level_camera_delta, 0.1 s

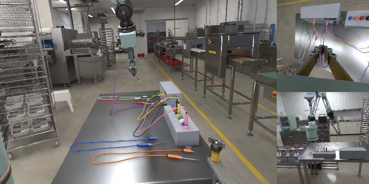R -40 184 1138, 6 92 38, 4 37 -93, 12. Base. Camera 473, -2 27 96, 100 6 0

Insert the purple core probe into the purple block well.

R533489457499500509488
